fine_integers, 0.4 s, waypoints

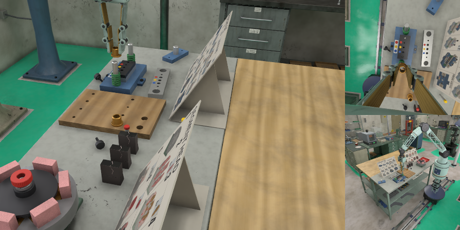R 715 -399 1034, -2 0 -100, 1 -100 0, 28. Base. Camera -358 -855 1515, 81 18 -56, 23 -97 2
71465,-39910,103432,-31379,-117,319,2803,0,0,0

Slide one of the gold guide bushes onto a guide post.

88273,-39304,102183,-31430,-138,13,1773,1,-3,1
